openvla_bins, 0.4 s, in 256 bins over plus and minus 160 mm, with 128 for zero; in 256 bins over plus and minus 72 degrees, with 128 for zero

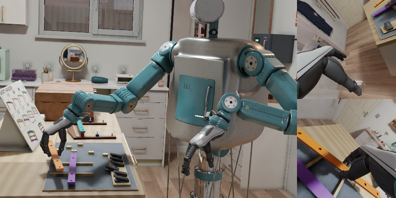R -357 202 1549, -6 99 14, -95 -1 -31, 20, tips 14 29 125, 21 64 127, 5 65 126. L 159 216 1297, -5 99 15, 78 -6 63, 96, tips 15 12 123, 21 -106 124, 4 -106 125. Base. Camera 530, 5 -99 -15

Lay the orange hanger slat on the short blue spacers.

131 103 148 128 128 128 11 129 134 124 128 124 125 128 124 126 128 128 128 128 128 128 255 128 128 128 128 128 128 128 128 128 128 128 128
